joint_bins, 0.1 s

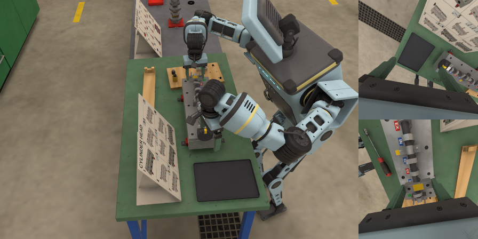R joints 123 59 -79 123 -78 102 -12, 408 -262 220, 0 0 -100, 98 -22 0, 65. L joints 130 32 -73 79 -83 116 -130, 550 212 338, 0 0 -100, 0 -100 0, 110. Torso joints 403. Base. Camera 895 898 1229, -22 -66 -72, -93 36 -4

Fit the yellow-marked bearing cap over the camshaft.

129 116 126 124 127 125 141 129 129 128 128 128 128 128 128 255 127 128 128 128
